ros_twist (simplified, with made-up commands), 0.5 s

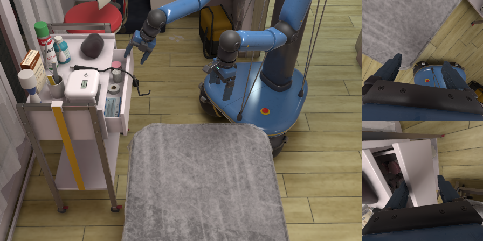R 624 -185 643, 40 -26 -88, -73 48 -48, 68. L 479 230 699, 9 -4 -100, -14 -99 3, 94. Camera 1261 1119 1791, -38 -56 -73, -83 56 0

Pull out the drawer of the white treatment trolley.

right_twist: {linear: {x: -0.090, y: 0.058, z: 0.000}, angular: {x: 0.00, y: 0.00, z: 0.00}}
right_gripper: {position: 0.067}
left_twist: {linear: {x: 0.000, y: 0.000, z: 0.000}, angular: {x: 0.00, y: 0.00, z: 0.00}}
left_gripper: {position: 0.094}
